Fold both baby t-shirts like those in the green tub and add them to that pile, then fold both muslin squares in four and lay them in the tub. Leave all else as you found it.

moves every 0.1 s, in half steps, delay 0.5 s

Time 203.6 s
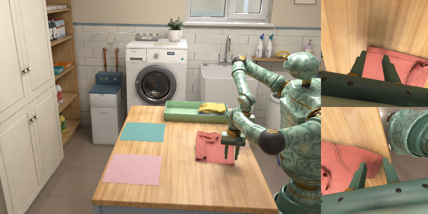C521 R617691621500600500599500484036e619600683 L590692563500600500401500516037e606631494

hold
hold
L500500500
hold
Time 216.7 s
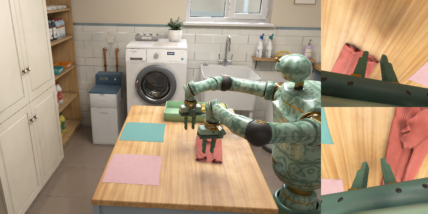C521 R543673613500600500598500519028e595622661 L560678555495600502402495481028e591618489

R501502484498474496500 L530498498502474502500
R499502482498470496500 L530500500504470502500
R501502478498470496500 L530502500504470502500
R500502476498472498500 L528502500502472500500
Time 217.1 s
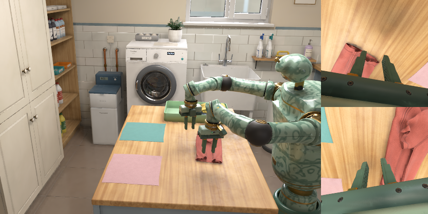C521 R543673612501600500597499524028e595623661 L561678555494600502403495476036e592618488

R500504476496472498500 L526500502502472500500
R500504474496470496500 L524502504504470502500
R502506472498470496500 L520502505504472502500
R502506470498472496500 L518502503502472502500
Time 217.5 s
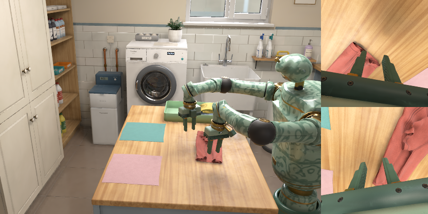C521 R542674608505600499590496544036e594625656 L568678555492600503411494456036e593615485

R502506472498472496500 L516502505502472502500
R502506470498472498500 L514504507504472502500
R502508468496472498500 L512504507504470502500
R502508468496472496500 L508504507502472502500
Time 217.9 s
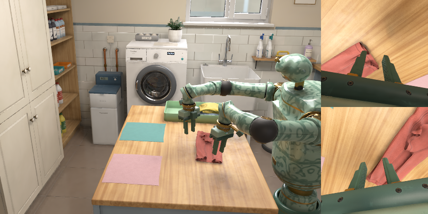C521 R542675602508600497577496563036e593627650 L573679556490599503423494437036e594613485

R502510466498470496500 L507504510502472502500
R504512464498472498500 L505506510504472502500
R510514461496474498500 L503508512504472502500
R516518461496474498500 L503514520504474502500
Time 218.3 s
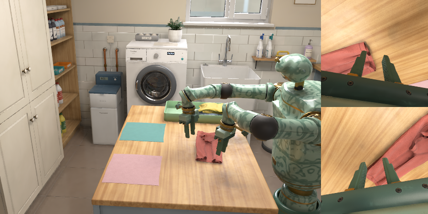C521 R543677595511599497561495579036e592629642 L576680557487599503439495421036e594610486

R521524457496472498500 L502520526506474502500
R527528452494472500500 L500522528506472502500
R531528452494474500500 L500522528504474502500
R528524460496480498500 L500520526504480502500
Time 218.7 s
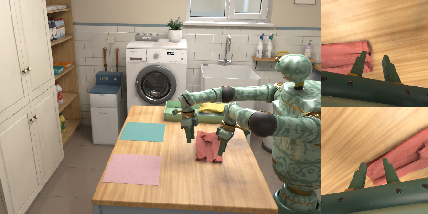C521 R543680587515599498543496590036e592631633 L577682559486599502458496409036e593609489

R518518471498486498500 L499514518504486502500
R509508485 L501508508502492500500
hold
hold
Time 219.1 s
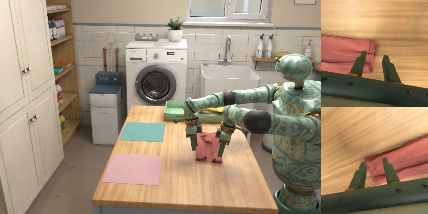C521 R549686577516599497522499597036e593636627 L577687566484599502478499403036e590610496

hold
R502504502 L502504500
R504510504 L504510502
R506516506 L506516502
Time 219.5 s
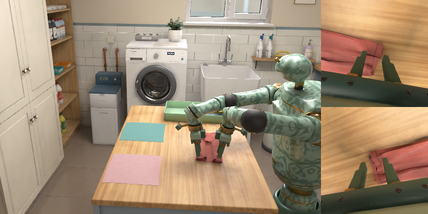C521 R551688573517598498516500599036e594638624 L576689568483599502485500401036e589610499

R506520508500498500500 L506522502
R504522506 L504526500
R502524504 L504524500
R502518500 L502518500
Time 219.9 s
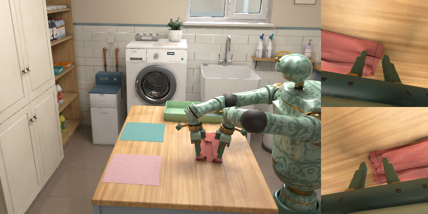C521 R552690573517598497516500599036e594639625 L576690568483599503484500401036e589611499

R502512500 L502512500
R502506500 L500506500
hold
hold
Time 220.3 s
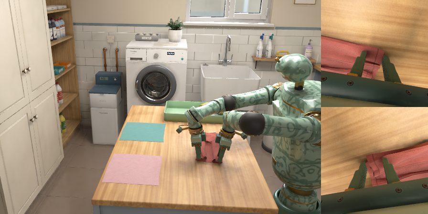C521 R552695575517598498516500599036e594642627 L577695568483599502484500401036e588614500

hold
R502502506498500500490 L502502506500500500490
R503502512498500500490 L503502512500500500490
hold
hold
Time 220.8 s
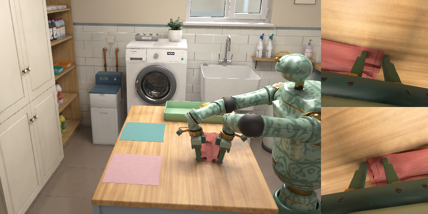C521 R553696575517598498516500599036e594643627 L577697568483599503484500401036e588616500

hold
hold
R500502502500500500503 L502502500500500500503
R500502502500500500503
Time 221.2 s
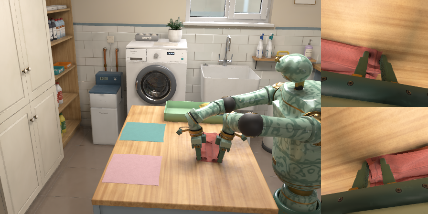C521 R553696576517598497516500599026e594644629 L578697570483599503484500401026e588616501

R500502502500500500497
L500502502500500500497
hold
R500502502500500500490 L502502502500500500490
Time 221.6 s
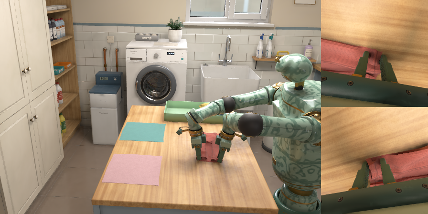C521 R553696576517598497516500599029e594644629 L578697570483598503484500401029e588616501

R501502508 L503502508
R503502510 L503502508
L500502506
hold
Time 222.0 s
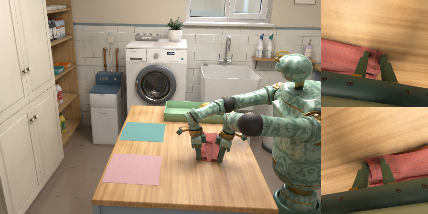C521 R553696576517598497516500599026e594644629 L578697570483598503484500401026e588616501

hold
R500502504500500500484 L502502502498500500484
R501502508 L502502506
hold
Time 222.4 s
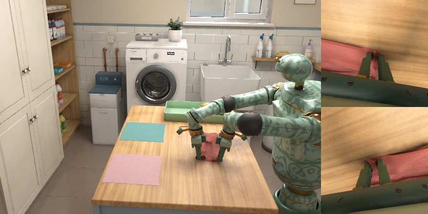C521 R553696577517598497515500599016e594644631 L578697571483598503484500401017e587616502

hold
hold
R500490504 L500490504
R501476508 L503476508
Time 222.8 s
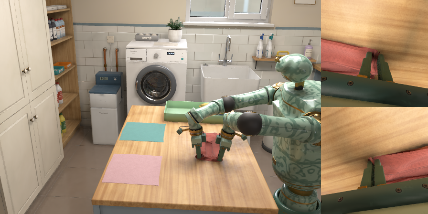C521 R553696578517598497515500599003e594644632 L578697572482598502484500401004e587615504

R503460514e493472520 L503460514
R505452520 L505452518
R506448526498500500500 L506448524498500500500
R506448528494500500500 L506450528494500500500
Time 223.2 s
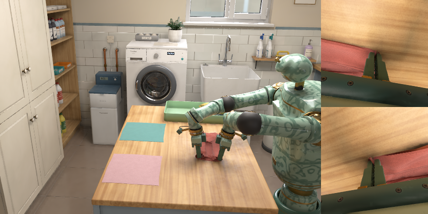C521 R553696578517598497516500599003e594644632 L578696572483598502484500401004e587615504

R506452532492500501500 L508454534492500501500
R506458538494500500500 L508458538492500501500
R507462542494500500500 L509462542492500501500
R507468544492500501500 L509468544492500501500
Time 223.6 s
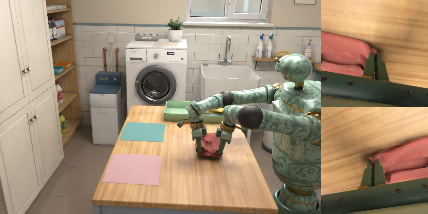C521 R554686582517599496516501599003e592638639 L579686576482598502484499401004e588608507

R506478538492500501500 L508478538494500502500
R506486528 L508486528496500502500
R505492516 L503492514498500500500
R502498504
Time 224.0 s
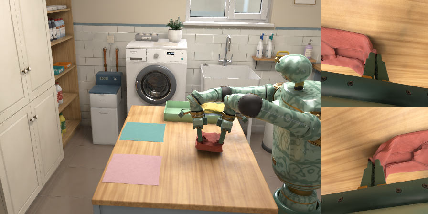C521 R555676590515598491516507599003e593634650 L580677584482598496484493401004e590600518

hold
L502500500
R502498500498500500500
hold
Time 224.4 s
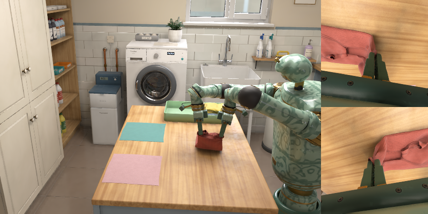C521 R556673597515598488516510598003e594633657 L581673590481598492485490402004e592597526

hold
R500500500 B500497500
B499487500
B497475500
